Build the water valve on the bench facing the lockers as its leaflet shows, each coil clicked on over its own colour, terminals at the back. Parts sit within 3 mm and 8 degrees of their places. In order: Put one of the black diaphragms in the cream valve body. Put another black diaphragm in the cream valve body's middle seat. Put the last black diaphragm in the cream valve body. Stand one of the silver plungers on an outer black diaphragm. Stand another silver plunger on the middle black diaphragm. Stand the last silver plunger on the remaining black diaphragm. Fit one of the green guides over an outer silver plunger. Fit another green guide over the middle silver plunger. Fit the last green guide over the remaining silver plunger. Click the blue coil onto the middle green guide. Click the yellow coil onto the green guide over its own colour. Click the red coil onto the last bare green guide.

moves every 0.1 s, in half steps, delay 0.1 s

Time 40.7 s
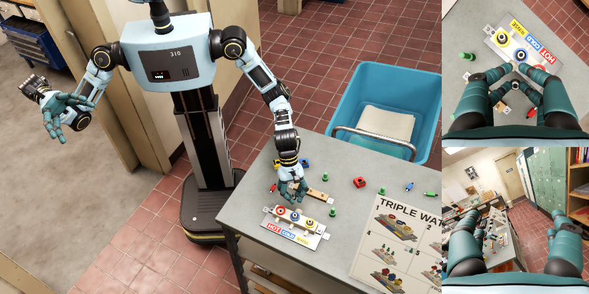C548 R367668442574507433435534432112t519434631i519566631m481566631r481434631e319731516 L518776430507590457401500485008t519512631i519488631m481487631r481513631e516744528

L452516469498512502500r500494499
L472516484498508502500m500506498
L489512494
hold
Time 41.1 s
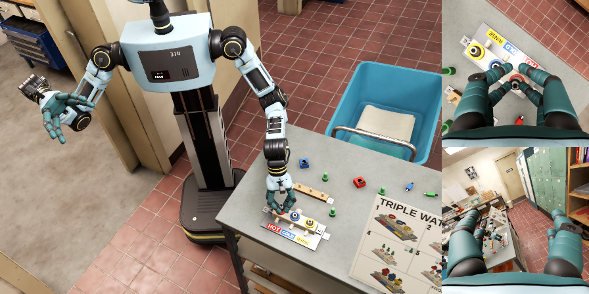C548 R367668442574507433435534432112t519434631i519566631m481566631r481434631e319731516 L510779425503590456400500492008t519512631i519488631m481487631r481513632e513745524

Lr500493498
hold
Lr500493497
hold
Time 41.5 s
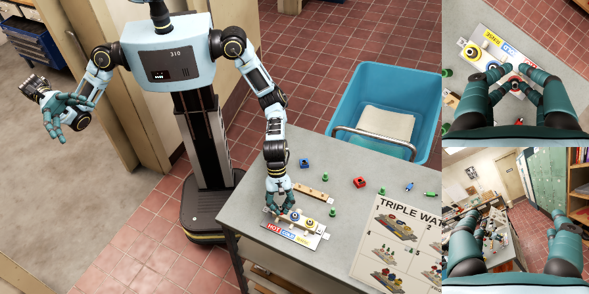C548 R367668443574507433435534432112t519434631i519566631m481566631r481434631e319731516 L510779424503589455400499493008t519512631i519488631m481487631r481513632e513745524

hold
Lm500507498
hold
L502500502
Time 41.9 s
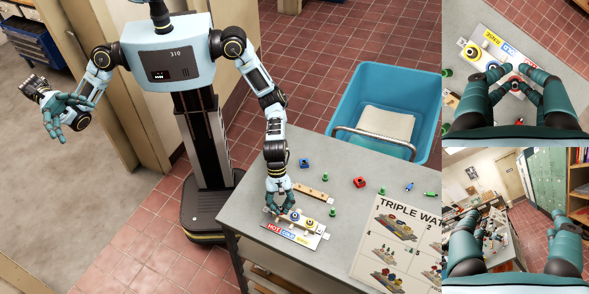C548 R367668443574507433435534432112t519434631i519566631m481566631r481434631e320731516 L510779424503589455400499493008t519512631i519488631m481487631r481513631e513745524

hold
Lr500493497
hold
Lm500508498
hold
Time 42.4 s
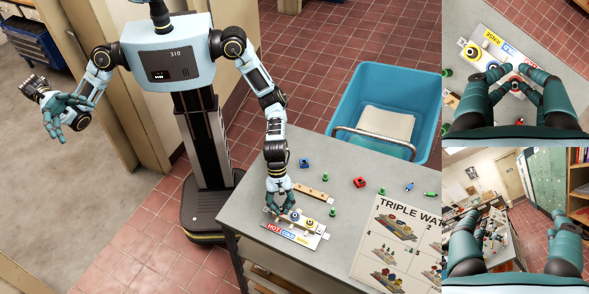C548 R367668443574507433435534432112t519434631i519566631m481566631r481434631e320731516 L510779424503589455400499493008t519512631i519488631m481487631r481512631e513745524

L500498502m500508497
hold
hold
L500500502
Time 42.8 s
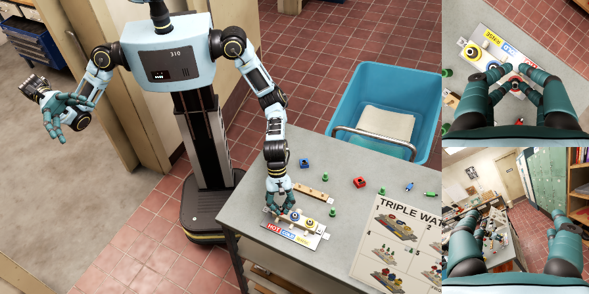C548 R367668443574507433435534432112t519434631i519566631m481566631r481434631e320731516 L510779424503589455400499493008t519512631i519488631m481487632r481513631e513745524

L498502504m500508497
L498508504r500492497
L499510504
L500512502
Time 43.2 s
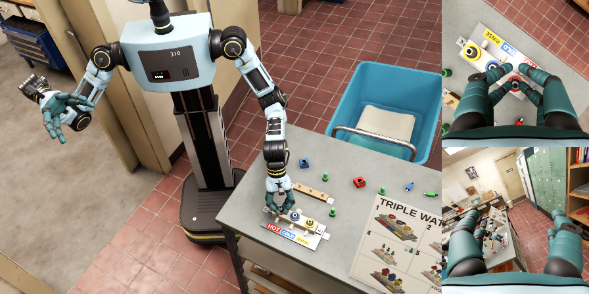C548 R367668443574507433435534432112t519434631i519566631m481566631r481434631e320731516 L510780425503589455400500493008t519512631i519488631m481487632r481513631e513745525

L500510502t500505500i500495500m500503497r500497497
Lt500508500i500492500m500499497r500501497
L500504502m500497497r500502497
Lm500497498r500503499
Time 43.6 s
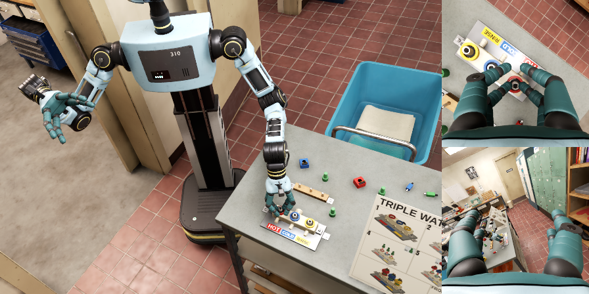C548 R367668443574507433435534432112t519434631i519566631m481566631r481434631e320731516 L510782424503589455400500493018t519518631i519483631m481486630r481514630e513745525

Lm500496499r500503500
Li500499500m500496502r500504502
Lm500496502r500504502
Lm500497502
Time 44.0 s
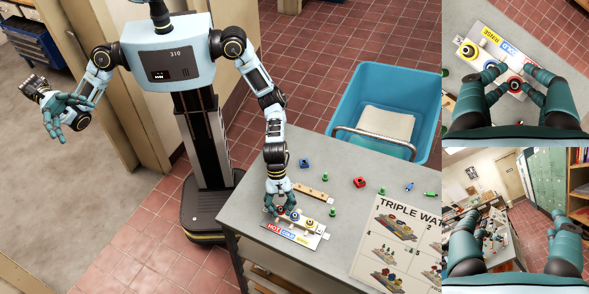C548 R367668443574507433435534432112t519434631i519566631m481566631r481434631e320731516 L510782424503589455400499493024t519520631i519480631m481481630r481519630e513745525

hold
L501492504
L505482509
L517474524502498500500
L534474547502494500500
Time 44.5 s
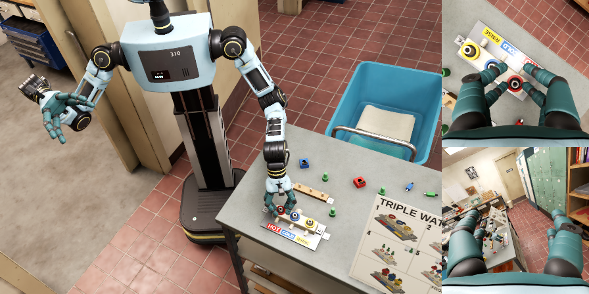C548 R367668442574507433435534432112t519434631i519566631m481566631r481434631e320731516 L511780426503590456400499492024t519520631i519480631m481480631r481520631e513745526

L551480571504492501500t500499500i500503499m500502500r500498500
L563488589504492501500t500495499i500509498m500507498r500493498
L568496596504492499500t500499500i500503500m500502500r500498500
L570502598504490499500i500498501m500499501r500501501
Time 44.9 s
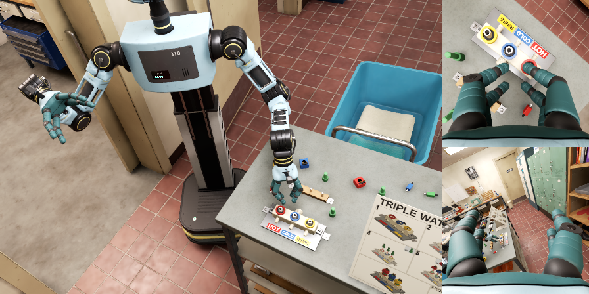C548 R367668443574507433435534432112t519434631i519566631m481566631r481434631e320731516 L520777438504590457401499488016t519517630i519485630m481484630r481516630e518745537

L565510591504490499500m500497501e517486583
L556518578
L543522560502494500500
L527526538i500499500r500501500
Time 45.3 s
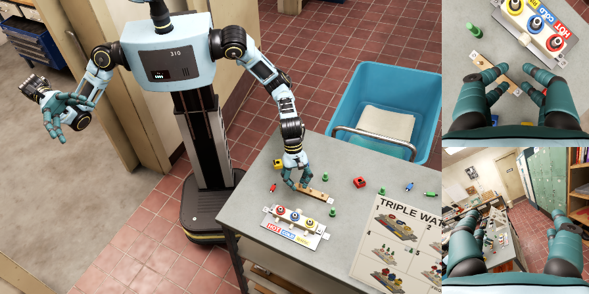C548 R367668443574507433435534432112t519434631i519566631m481566631r481434631e320731516 L529780451506591459401500484021t519519631i519481631m481481631r481518631e519743549

L516522520
L505514509502498498500
hold
L499502504
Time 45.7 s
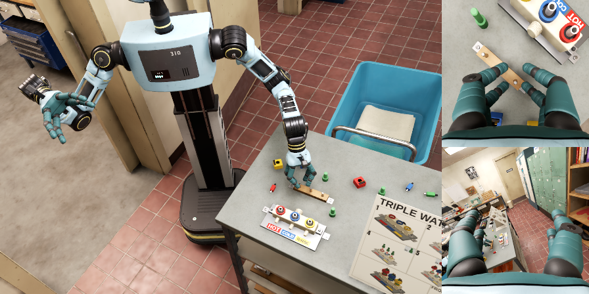C548 R367668442574507433435534432112t519434631i519566631m481566631r481434631e320731516 L531783453507591459402500483022t519519631i519481631m481481631r481519631e519743551

hold
hold
L500510502
L500520500498500502500
L500528500
